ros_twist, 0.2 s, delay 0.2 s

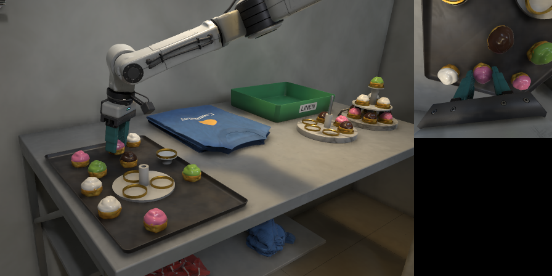R 928 157 35, 13 5 -99, -36 93 0, 41. Base. Camera 196 719 410, 57 -74 -36, -78 -62 5

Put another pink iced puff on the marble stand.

twist: {linear: {x: -0.092, y: -0.200, z: 0.120}, angular: {x: 0.00, y: 0.00, z: 0.00}}
gripper: {position: 0.039}
cmd_vel: {linear: {x: 0.000, y: 0.000}, angular: {z: 0.00}}
